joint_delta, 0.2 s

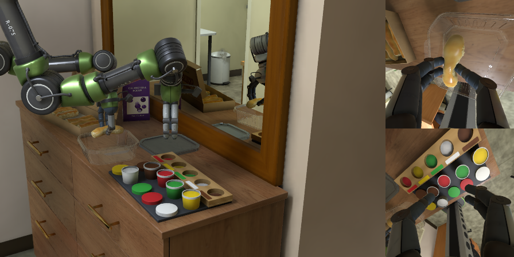R joints 38 12 101 42 -108 105, 475 -441 1098, 0 0 -100, -61 -79 0, 58, tips 0 -38 145, 12 37 146, -12 37 146. L joints -37 17 78 19 -87 113, 478 -67 992, 8 32 -94, -22 -92 -33, 19, tips 0 17 145, 12 -18 147, -12 -19 147. Torso joints 840. Base. Camera -336 -1530 1588, 60 73 -34, 78 -63 2

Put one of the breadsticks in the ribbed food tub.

R500500500500500500501t500500500i500500500m500500500 L495500437460550491497t500498500i500501500m500502500 B500500500
